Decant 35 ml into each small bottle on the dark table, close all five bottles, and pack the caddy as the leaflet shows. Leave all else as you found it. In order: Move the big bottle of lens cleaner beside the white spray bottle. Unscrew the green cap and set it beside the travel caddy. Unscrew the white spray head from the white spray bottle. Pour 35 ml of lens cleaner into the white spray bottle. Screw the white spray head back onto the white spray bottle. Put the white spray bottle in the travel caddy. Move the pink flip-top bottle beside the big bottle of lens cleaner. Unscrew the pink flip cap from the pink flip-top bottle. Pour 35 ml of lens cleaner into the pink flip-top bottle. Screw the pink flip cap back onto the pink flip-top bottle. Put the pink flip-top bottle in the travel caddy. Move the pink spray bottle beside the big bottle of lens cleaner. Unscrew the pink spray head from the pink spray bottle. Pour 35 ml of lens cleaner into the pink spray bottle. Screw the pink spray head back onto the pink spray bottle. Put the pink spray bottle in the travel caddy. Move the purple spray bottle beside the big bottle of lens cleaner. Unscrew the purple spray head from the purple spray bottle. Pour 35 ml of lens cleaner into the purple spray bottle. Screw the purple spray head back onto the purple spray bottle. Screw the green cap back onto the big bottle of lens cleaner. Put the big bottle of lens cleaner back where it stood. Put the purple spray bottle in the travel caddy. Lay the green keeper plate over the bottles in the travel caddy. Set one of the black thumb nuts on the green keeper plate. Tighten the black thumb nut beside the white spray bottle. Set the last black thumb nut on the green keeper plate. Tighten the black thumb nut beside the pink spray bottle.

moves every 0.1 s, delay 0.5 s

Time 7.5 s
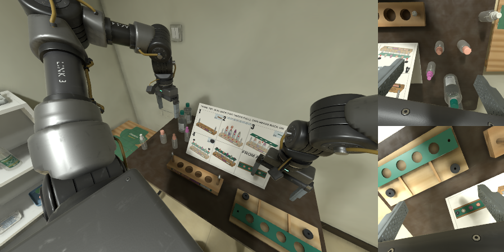C538 R568606305500600500428500569110e584498254 L474584382500600500428500570110e424498347 E544538

hold
R500499500 L500499500
R500496500e500496500 L500496500e500496500
R500491500e500491500 L500491500e500491500
R500486500e500486500 L500486499e500486500
R500483499e500483500 L500483499e500483500
R500479500e500480500 L500479499e500480500
R500476500e500477499 L500475500e500477499
R500473500e499475498 L500473500e500476498
R500475499e500476498 L500475500e501477499
R500478499e500478500 L500478499e500478500
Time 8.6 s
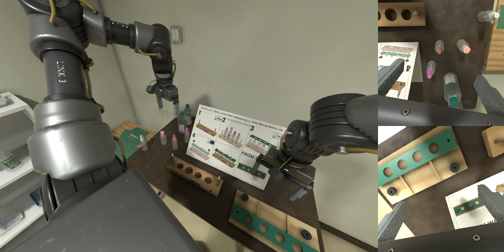C538 R568606305500600500428500569110e584497254 L474583382500600500428500570110e424497346 E544538

R500477500e500478500 L501477500e500477500
R500479500e500478501 L500479500e500478500
R500479500e500479500 L500478500e500478500
R500478499e500479500 L500478500e500479500
R500478500e500479500 L500478500e500479500
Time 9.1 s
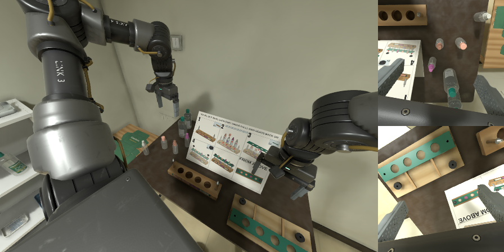C538 R568605305500600500428500569110e584497253 L474582382500600500428500569110e425497346 E544538

R500479500e500479500 L500479500e500479501
R500479500e500479500 L500479499e500479500
R500479500e500479500 L500479500e500479500
R500479499e500479500 L500479500e500479500
R500480499e500479500 L500479500e500479501
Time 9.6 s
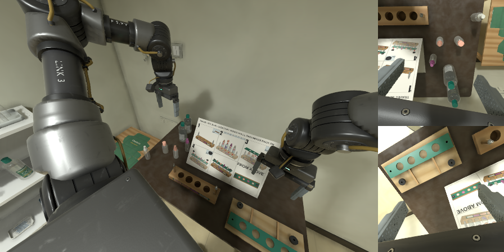C538 R568605305500600500428500569110e584497253 L474582382500600500428500570110e425497346 E544538

R500479500e500479500 L500478499e500479500
R500479500e500479500 L500479499e500479500
R500479500e500479500 L501480500e500479500
R500479499e500479500 L500479500e501479500
R500479500e500479500 L500479500e500479500
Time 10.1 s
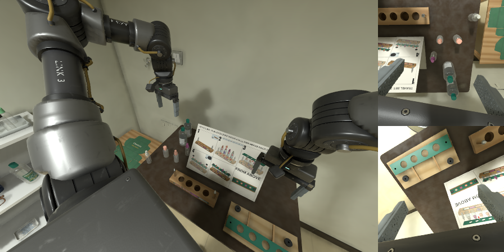C538 R568605305500600500428500569110e584497253 L474582382500600500428500570110e425497346 E544538

R500479500e500479500 L500479500e500479500
R500479500e500479500 L500479499e500479500
R500479500e500479500 L500479499e500479500
R500479500e500479500 L500478500e500479500
R500479499e500479500 L500478500e500479500
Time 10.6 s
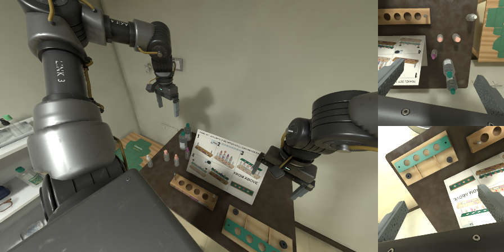C538 R568605305500600500428500569110e584497253 L474582382500600500428500570110e425497346 E544538

R500479499e501479500 L500479500e500479500
R501479500e501479500 L500479499e500479500
R501478500e500478500 L501479500e500479500
R500480500e500479501 L501480500e500479501
R500484499e501481503 L500484500e500481502
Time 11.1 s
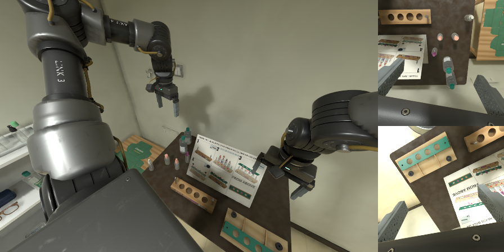C538 R568605305500600500428500569110e584497253 L474582382500600500428500570110e425497346 E544538

R500489499e501486503 L500488499e499485502
R500493500e500491501 L500493500e499492501
L500497500
hold
hold
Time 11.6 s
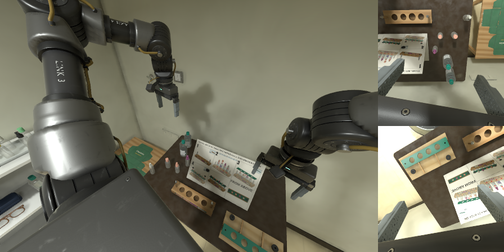C538 R568605305500600500428500569110e584496254 L474582382500600500428500570110e425497346 E544538

hold
B499500500
B493500500
B483500500
L498498498 B471500500
B460500500
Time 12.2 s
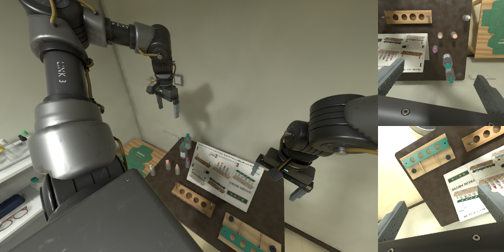C538 R568607305500600500428500569110e584498254 L474584382500600500428500570110e424498347 E544538

B450500501
B442500501
B436500500
B433500500
B432500500
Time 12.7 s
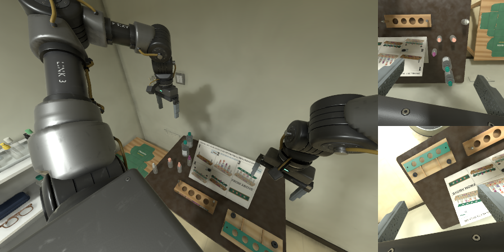C539 R568607304499600500428500569110e584498254 L474584382500600499428500570110e425498347 E544538

R500499500 B433500501
B436500500
B442500500
B450500500
B460500501
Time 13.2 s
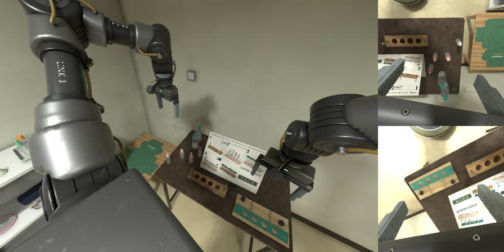C538 R568607305500600500428500569110e584498254 L474583382500600500428500570110e424498347 E544538

B470500501
B481500500
B493500501
B500500505
B501500512
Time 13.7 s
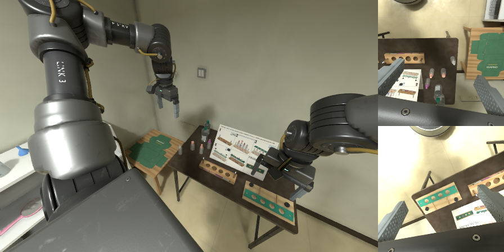C538 R569606305500600500428500569110e585498255 L474583383500600500428500570110e426498348 E544538

B500500520
L498500499 B500500528
L495499498 B500500536
R497499499 B500500543
B500500550
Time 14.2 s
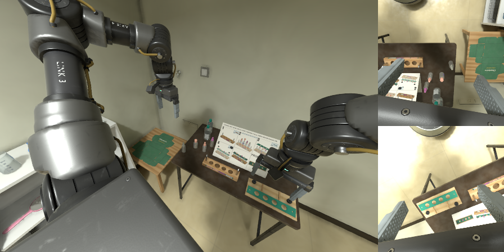C538 R568606305500600500428500569110e583498254 L474583382500600500428500570110e424498347 E544538

L501500500 B500500556
R500500501 L501500500 B500500562
B500500567
B500500572
L497500499 B500500575
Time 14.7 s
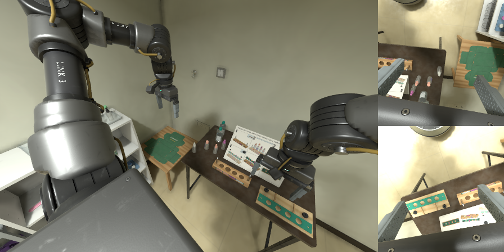C538 R568606305500600500428500569110e584498254 L474583382500600500428500570110e425498347 E544538

B500500580
R500500500 B500500583
L500499499 B500500585
B499500586
B499500587
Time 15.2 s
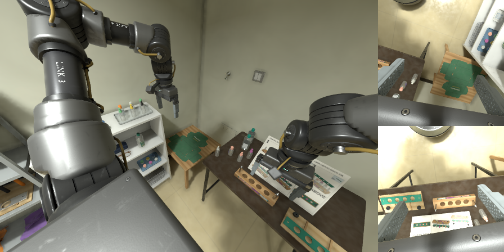C538 R568606305500600500428500569110e584498254 L474584382500600500428500570110e424498346 E544538

B500500586
B500500585
B500500585
B500500582
B500500580
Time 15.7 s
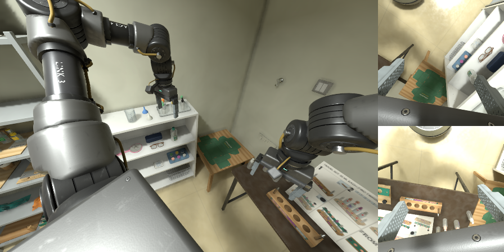C538 R568606305500600500428500569110e583498254 L473584382500600500428500570110e424498346 E544538

B500500576
B500500571
B499500565
R502500499 L502499499 B499500561
L502499499 B500500554
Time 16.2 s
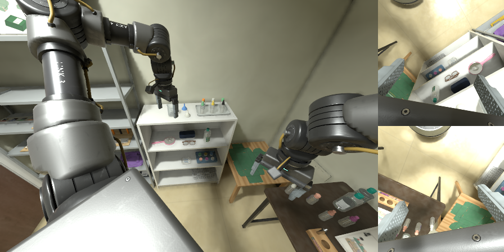C538 R568606305500600500428500569110e583498254 L473584382500600500428500570110e424498346 E544538

B500500548
B500500541
R501500499 L501500500 B500500534
B500500527
L502500499 B500500519
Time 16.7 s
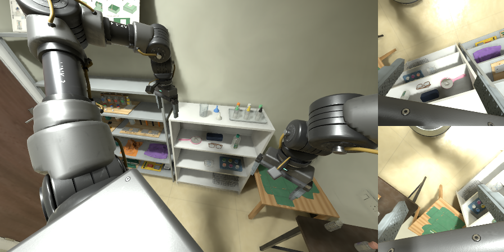C538 R568606305500600500428500569110e585498252 L474583382500600500428500570110e427498348 E544538

B500500510
R502500499 L502499499 B501500502
L502499500 B507500494
B515500485
B525499475
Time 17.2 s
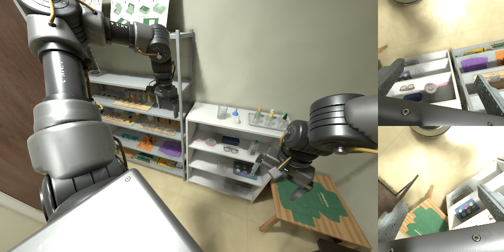C538 R568606305500600500428500569110e584498253 L474584382500600500428500570110e425498347 E544538

R504502502 L505502503 B534499466
B543498460
L506501502 B550498454
B556497447
B561497442
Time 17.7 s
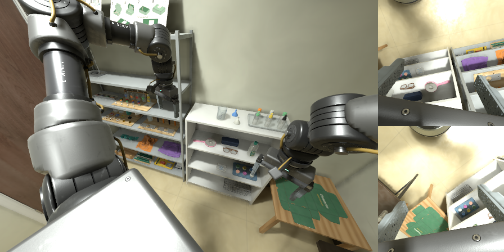C538 R569606305500600500428500569110e584498255 L475583382500600500428500570110e424498346 E544538

R502500499 B566496438
B569496435
L503500500 B571496433
B571495433
B571495432
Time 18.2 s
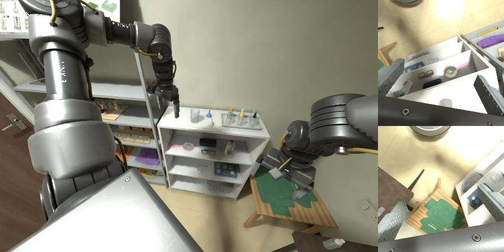C538 R569606304500600500428500569110e582498254 L475584382500600500428500570110e420498343 E544538

B568496437
B564496441
B560496443
L498498497 B554497449
B548498457
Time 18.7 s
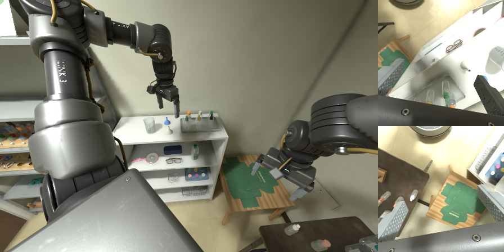C538 R568606304500600500428500569110e584497253 L475584382500600500428500570110e425498346 E544538

B540498463
L497499498 B532498470
B522499480
L495498496 B513499489
R495498498
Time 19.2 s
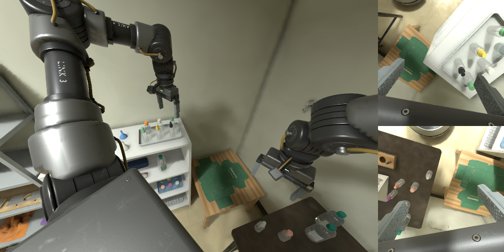C538 R568607304500600500428500569110e583498253 L475584382500600500428500570110e424498346 E544538

R495498498
hold
hold
hold
hold
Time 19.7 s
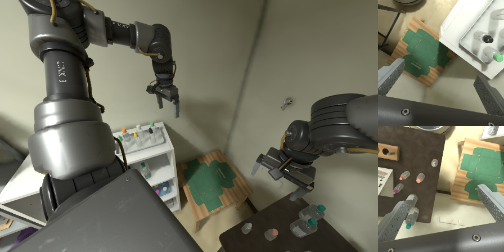C538 R568607304499600500428500569110e583498254 L474584382500600500428500569110e423498346 E544538

hold
hold
hold
B500500500 E496501
E480504
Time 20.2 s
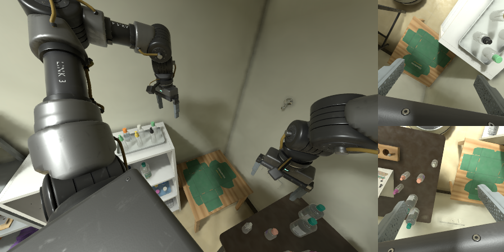C538 R568606305500600500428500569110e584498254 L474583382500600500428500570110e424498346 E544538

E454508
E423514
E392519
E367524
E349528
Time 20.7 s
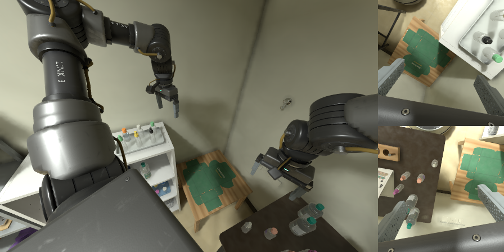C538 R568606305500600500427500569110e584498255 L473583382500600500428500569110e424498346 E543538

E339530
E337530
E345528
E361525
E386521
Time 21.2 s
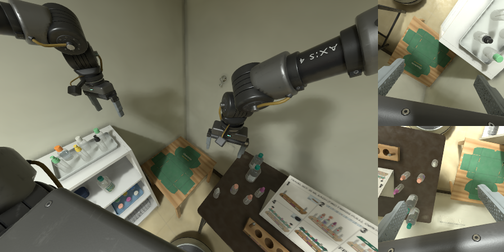C544 R517604331500600500402500519110e558496297 L396581345500600500402500519110e373496289 E511544

E417515
E451509
hold
hold
hold
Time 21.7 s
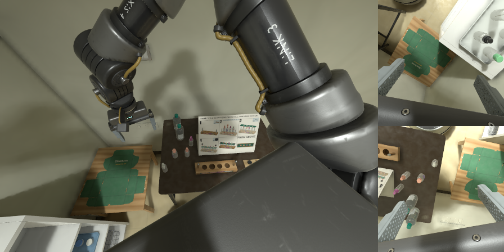C553 R440602316500600500417500444110e493493321 L345579240500600500417500444110e370493184 E466553

hold
hold
hold
R501504505500513500500
R501509510500527500460
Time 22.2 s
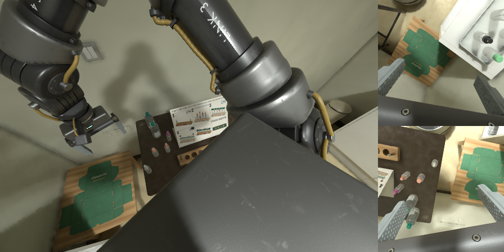C554 R427601305500600500428500430110e478492319 L346578214500600500428500431110e380493163 E456554

R502514516500540500460e499521526
R502518520500546500460e499526531
R503522525500549500460
R503526528500549500474
R504528529500550500500
R504528530501550500500
R504528530501550500500
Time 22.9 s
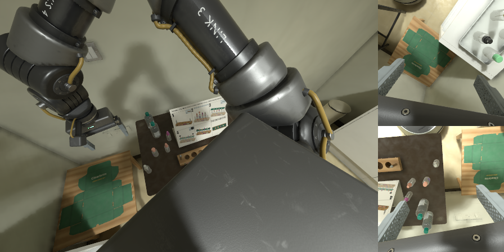C554 R427605310500600500406500466091e478500328 L346578214500600500428500431110e380493163 E456554

R503528530500549500500
R503528531500549500500
R503528531501549500500e506527518
R503527530501549500500
R504527529501550500500
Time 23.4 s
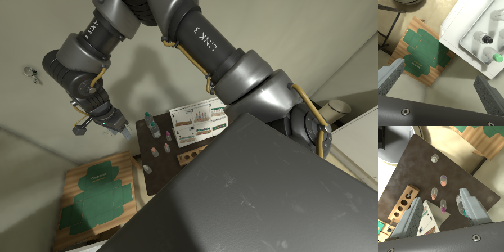C554 R429618323500600500410500544058e478512340 L346578214500600500428500431110e380493163 E456554

R504528529500550501500
R503528530501549501500
R503529531501550500500
R503528531500550500500
R503528530500549500500
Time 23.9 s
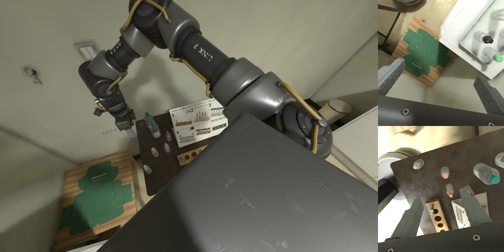C554 R431633340501600500487500599058e482531352 L346578214500600500428500431110e380493163 E456554

R503528530501549500500
R503528529501549500500
R503527530501549500500
R503528530501549501500
R503528530501550501500
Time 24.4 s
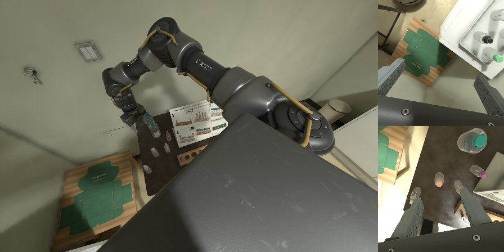C554 R432647354500600499563500578058e485545357 L346578214500600500428500431110e380493163 E456554

R503528531500550500500
R502527529500547500500
R502523524501540500500e482527476
R502518518501531500500e480523474
R500508510501517500500e486515480
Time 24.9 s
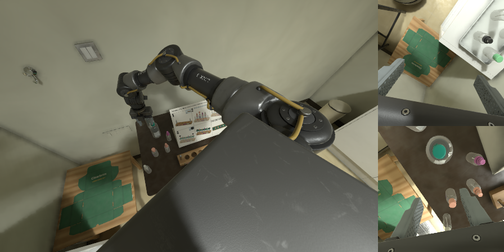C554 R434661370500600500600500500058e486562358 L346578214500600500428500431110e380493163 E456554

R499502504
hold
hold
R499502500500511501500
R499504499500524501500
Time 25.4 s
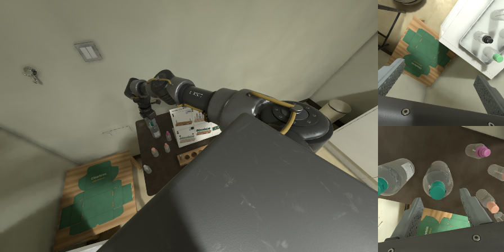C554 R436674383500600499572499430058e479578347 L346578214500600500428500431110e380493163 E456554

R499507498500535500500
R500508499500541499500e497508492
R500510499500542500500e500507496
R501510501500539500500e501507497
R500511501500529500500e500509495
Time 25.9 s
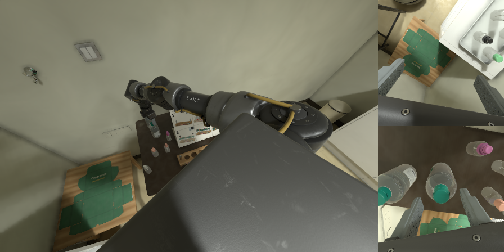C554 R435675384500600500560500420058e476582343 L346578214500600500428500431110e380493163 E456554

R500510501500518500460e501507497
R500506500500509500500
R500502500
hold
hold
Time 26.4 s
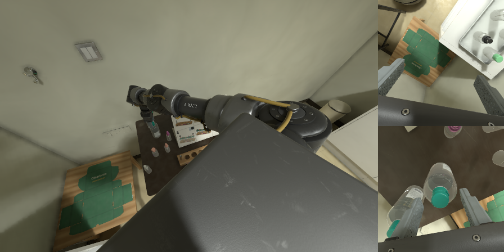C554 R435680384500600500496500400058e475586340 L346578214500600500428500431110e380493163 E456554

R500500500
hold
hold
L508495497511505499473
L516492494523511499500
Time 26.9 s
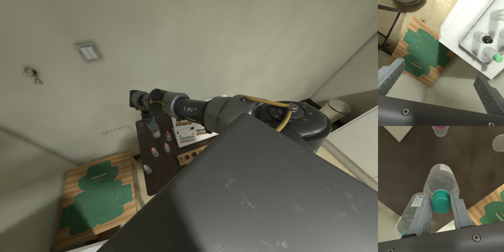C554 R435682384500600500484500401028e476587339 L346579214500600500428500431110e380493163 E456554

L523493494529515498500
L526496496529516498500
L524499503524514498500e499575453
L518502509516511498500e493563476
L514503510510509498500e493544490
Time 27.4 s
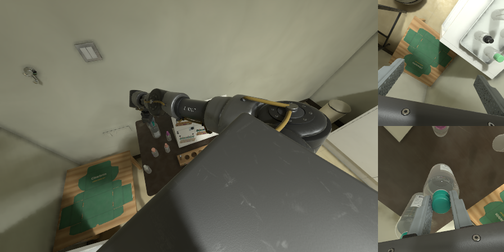C555 R435682383501600499484499401027e476587338 L348577213501600510425507434098e382499148 E456554

L514503509508508499500e495535494
L514502506509508499500e501525492
L514502505509508499500e507511490
L518504509512512500500e515498485
L529510520517520500500e514497487
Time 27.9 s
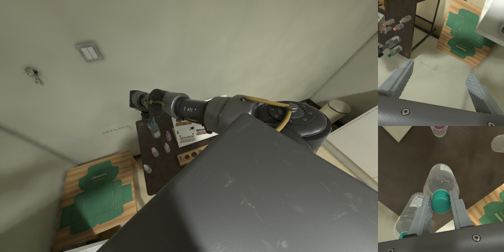C554 R435682384500600500484500401027e476587340 L359576214511587548413532462083e382532128 E456554

L538515531521527501500
L540517537521531502500
L538518539519532505500
L535521540517532507500
L533523540515531510500
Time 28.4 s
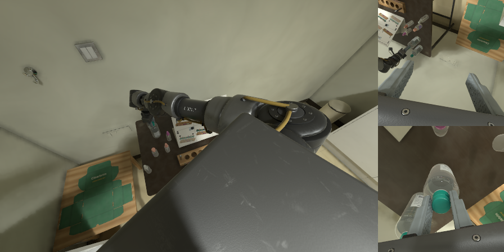C554 R435682384500600500484500401027e476587340 L366578218520579559409537481083e384538124 E456554

L532526539514531512500
L532528537514531514500
L530530536515531516500e475533560
R501497500e502493506 L527533534516530518500
R502487498e507478520 L525537533517530519500
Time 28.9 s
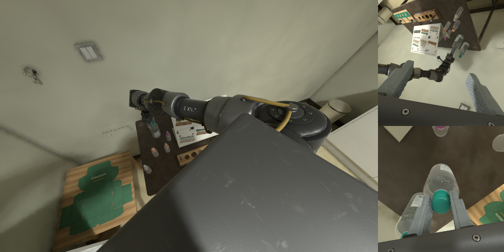C554 R435682384500600500484500401027e476587339 L385587235550560563414528542083e376550131 E456554

R504476493500499500500 L523538530517529518500
R506469484 L519535526516525516500
R508468477499498500500 L517531521515521514500
R511466470499497501500 L517533520516522515500e500512531
R514465462499497500500 L518539522520524516500
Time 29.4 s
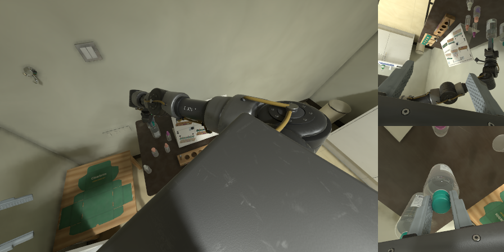C554 R435682384500600500484500401027e477584342 L402604256566561544453487587083e360574166 E456554

R516465458499497500500 L519543525523526517500
R517467456499497500500 L521546525524526517500
R518471454499496499500 L522544525525525516500
R519477451499496499500e508484506 L525544525527524515500
R520487448499496499500e501484502 L528543524528523514500
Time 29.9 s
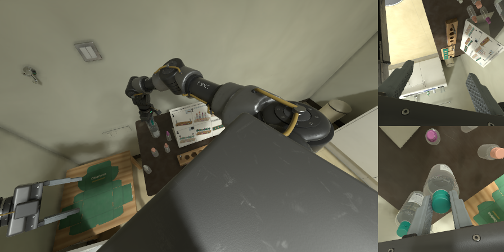C554 R438668375500600501487501401027e489569358 L411620268566567534497457590083e359582183 E456554

R520498446499497499500e495492498 L530541523529522514500
R520510447499497499500e491505495 L532539523530520513500
R519520450499496499500 L534536523531517512500
R519528454499496499500 L538534522533515511500
R517532455500497500500 L541531521534513511500
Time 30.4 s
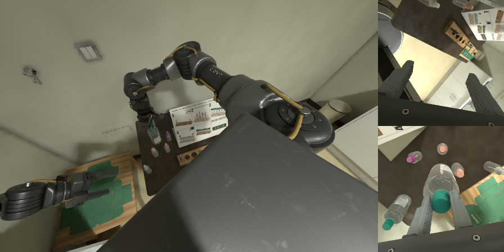C554 R446653352499600501493501400027e500560366 L422643281562570535548431554083e365595197 E456554

R516533457500497500500 L541530518535509511500
R516532457499497500500 L542528515537505512500
R514532463499497500500 L537528509537499513500
R510531474500498500500e492527484 L528529500536492515500
R506527485e495520488 L515531488531487516500
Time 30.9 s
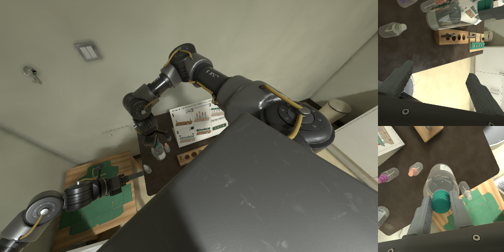C554 R457660325500600500500500400027e495567362 L442664294562560551574434487083e380616200 E456554

R503520494500499500500 L501532476523484517500
R501512499 L494533478516485515500
R500505501 L495534490510489511500
L499530504506493506500
L502525512
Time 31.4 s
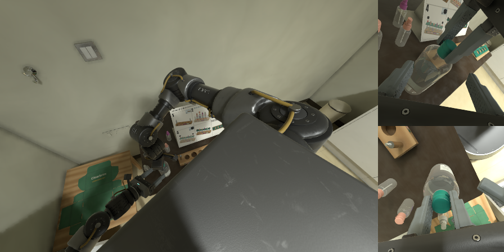C554 R463678307500600500505500400027e489583354 L460680299552533579585474455083e404635187 E456554

L502516512
L501507507500499500500
hold
hold
hold
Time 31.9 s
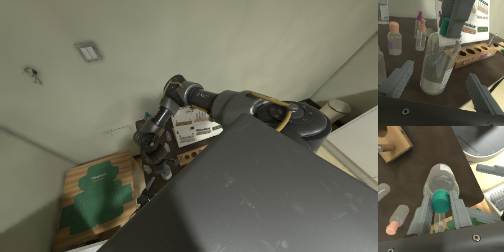C554 R463682307500600500506500400027e490585354 L460696295531522593595500469083e420642184 E456554

L502502509
L505504518
L508505526
L509507528
L508506525
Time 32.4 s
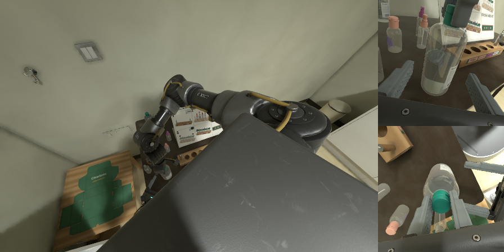C554 R463682307500600500506500400027e490585354 L460699297530522593595500470083e422642186 E456554

L506505519
L503503510
L501501503
hold
L500499500500500500469
